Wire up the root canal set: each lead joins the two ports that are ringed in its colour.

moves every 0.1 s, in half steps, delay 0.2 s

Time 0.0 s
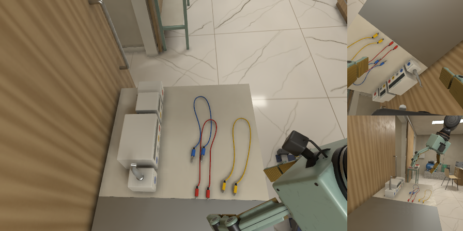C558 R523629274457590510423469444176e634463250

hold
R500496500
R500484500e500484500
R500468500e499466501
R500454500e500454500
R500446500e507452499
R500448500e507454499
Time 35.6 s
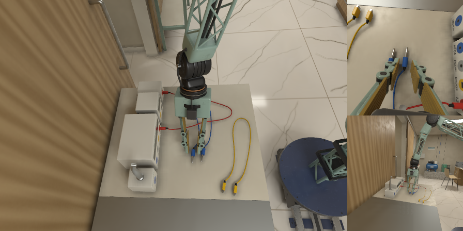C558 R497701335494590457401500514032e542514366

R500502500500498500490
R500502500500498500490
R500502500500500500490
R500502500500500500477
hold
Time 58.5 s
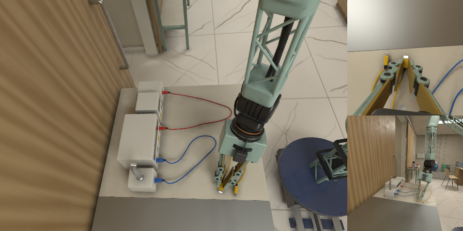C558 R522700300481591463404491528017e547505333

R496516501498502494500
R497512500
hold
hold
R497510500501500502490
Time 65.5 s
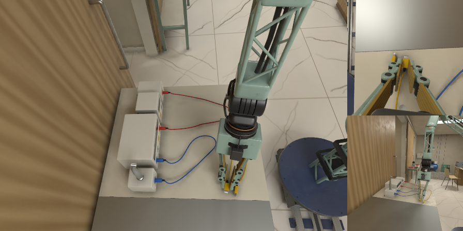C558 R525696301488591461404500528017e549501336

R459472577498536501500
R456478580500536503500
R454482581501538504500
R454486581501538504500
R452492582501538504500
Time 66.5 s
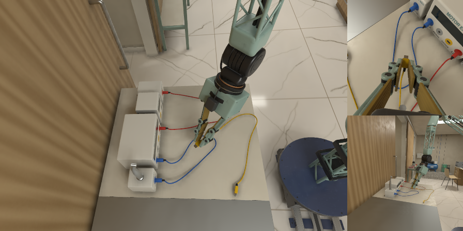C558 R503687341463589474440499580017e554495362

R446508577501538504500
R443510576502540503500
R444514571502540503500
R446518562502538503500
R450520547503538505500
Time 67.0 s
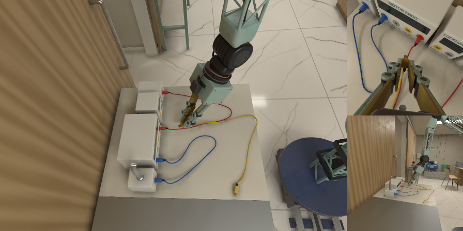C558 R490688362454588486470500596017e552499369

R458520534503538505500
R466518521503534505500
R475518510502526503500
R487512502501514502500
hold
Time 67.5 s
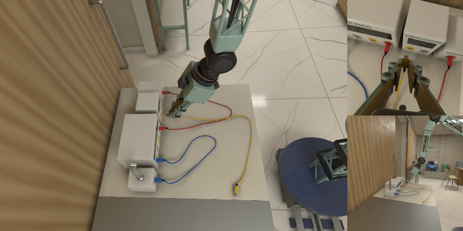C558 R479694372450587501501500600017e547506367

hold
hold
hold
hold
R493498500
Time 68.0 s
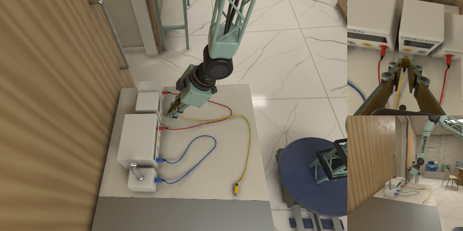C558 R478695372450587503505499600017e547506365

R488498501
R488498501
R490498500501500502500
R488498501
R484500501
R481500501
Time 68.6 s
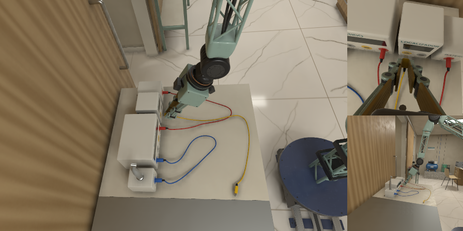C558 R475694372450586503505499600017e546507365

R481500501
R480502499
R476502500
R474502501
R470500502
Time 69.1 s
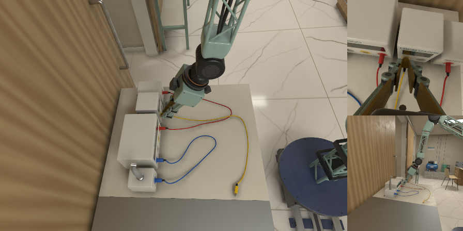C558 R472694372450587504505499600017e546507365

R470500502
hold
R480500499
R490500500
R497500500
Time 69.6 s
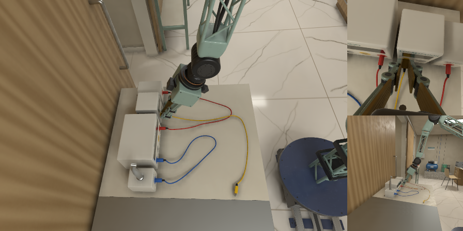C558 R471694372453588504505499600017e546507365

R502500499
R502500499
hold
hold
R502500499500500500515
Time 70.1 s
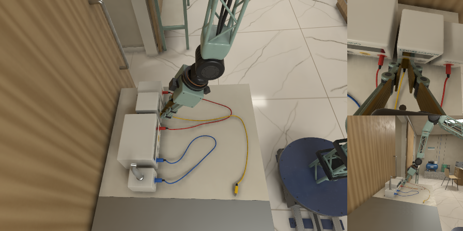C558 R471694372450586504506499600017e546508365

hold
hold
hold
R506494498
R513482494
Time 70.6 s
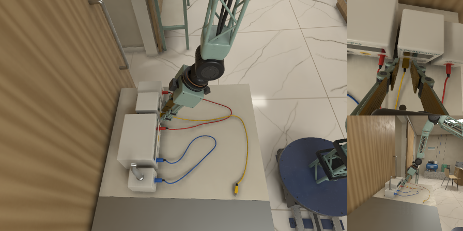C558 R471694372450586504506498600032e546507364

R523470484499494498500
R534466469497484495500
R541472457493476493500
R545478449491474491500
R544482447490472490500
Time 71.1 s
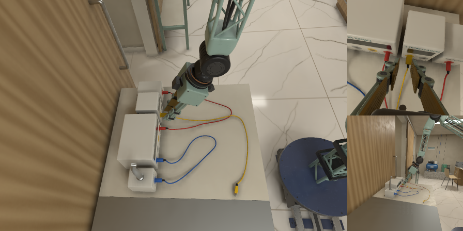C558 R477688367451587500498500600032e551500364

R546486444490470490500
R546490444490470490500
R546494441490470490500
R549496437488470489500
R550496436488468489500
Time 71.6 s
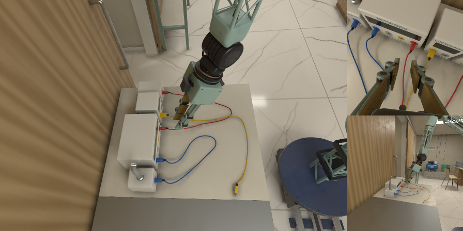C558 R488684353460590483474506596032e555494363

R554498431488466486500
R558500425488464486500
R558502423486462488500
R558504423486462488500
R558506423488462486500
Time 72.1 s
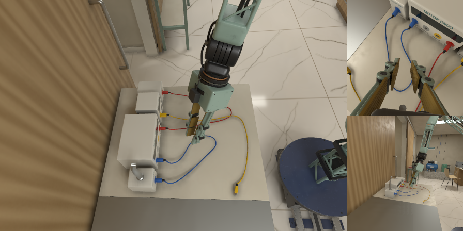C558 R502683336476591467449517584032e555493360

R557508421487462485500
R555510422487464485500
R557512424488462486500
R553514426486462488500
R548516432486464488500
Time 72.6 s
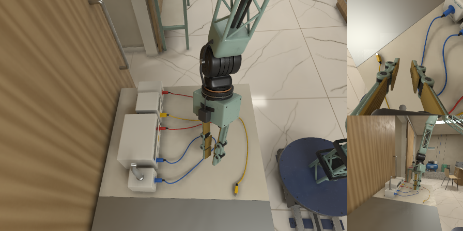C558 R517685315498589454428531562032e552497351

R540520443488464486500
R534522452488464486500
R524522468489468488500
R515522482491476491500
R508514490494486495500
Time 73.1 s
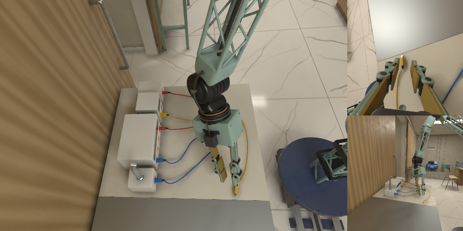C558 R528689300524583450416543533032e544508343

R502504496
hold
hold
R499514498498500501486
R500528497
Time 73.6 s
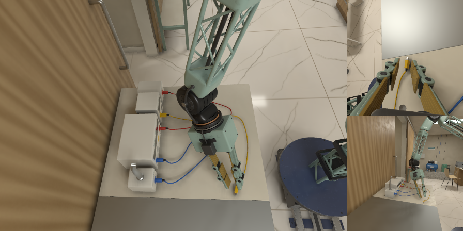C558 R529691299531581450415547524032e542512342

R502534499
R502528499498502501500
R500522500
R500520500
R500512500
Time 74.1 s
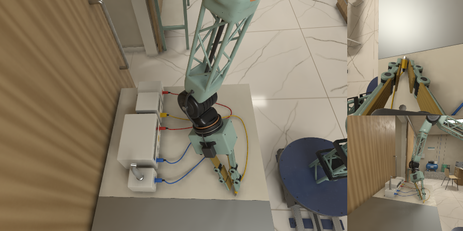C558 R529698298530580449415547523018e539518342

R502508499
R505506497
R511506495
R514506495
R512508496
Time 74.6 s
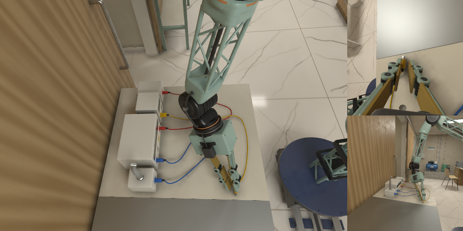C558 R530699298530580448415547523018e539518342

R509510496
R509510496502500503500
R507508495505500514500
R507506495507500527500
R508506494510500532500
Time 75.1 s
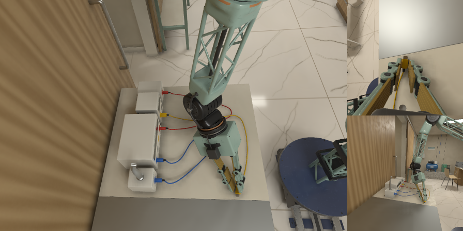C558 R533700297529581449414546524018e540516341

R509506496511500529500
R509506496508500526497
R508506497507498520496
R509506499505498518509
R508508497507498517500
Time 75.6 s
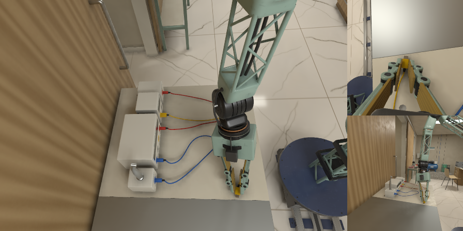C558 R534700296505589455406519527018e545507335

R510510498507500517490
R512510496506500515509
R510512498505498511500
hold
R506510498
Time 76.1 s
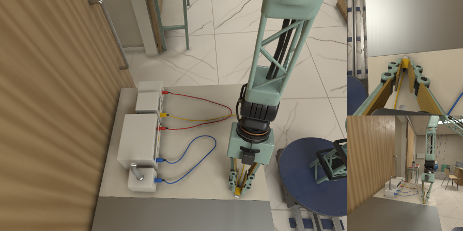C558 R536701296488591459404500528018e546506330

hold
R504510499500500500490
R504510499
hold
hold
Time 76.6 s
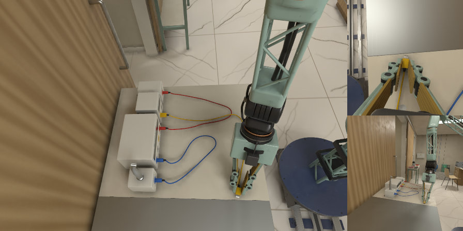C558 R536701296488591460404500527017e547506330

R504508499
R504504499
hold
R502502499
R500492500
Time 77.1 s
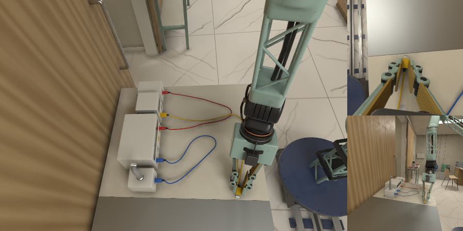C558 R536701296489591460404500527016e547506330

R498480504500502500500
R488466514500512500500
R474460523498522501500
R460460537498532501500
R448462551498536501500
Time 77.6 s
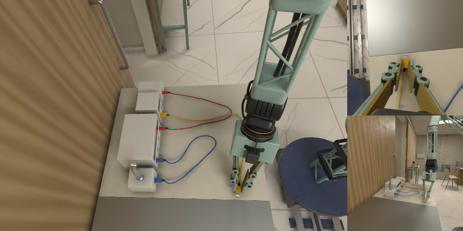C558 R535696298487591461405500532016e550500332

R438468558500538500500
R433476561501540502500
R431484563502540503500
R429488562501540504500
R429492562501540502500
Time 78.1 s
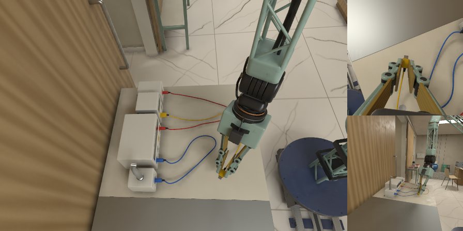C558 R520688312474591466421501561016e554494342

R429494562501542502500
R428498560502542503500
R426502559503540505500
R425506557502540503500
R425510557502542503500
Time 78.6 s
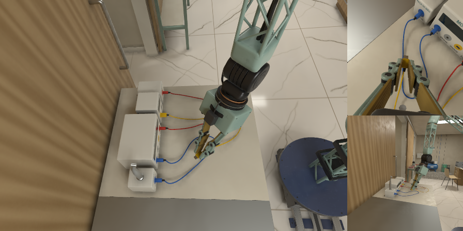C558 R502686328464590476448501585016e553494348

R429514552502542503500
R430518544502540503500
R438520534502540503500
R451522524502540503500
R464520515502536503500
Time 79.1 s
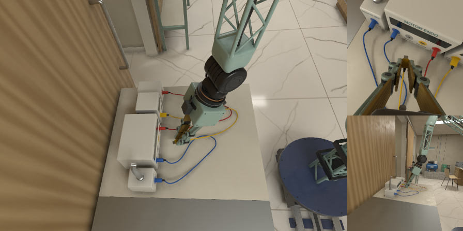C558 R483690342457590490481502598016e549500349

R475516506504528502500
R487510499
R496506498
R500502500501502502500
hold
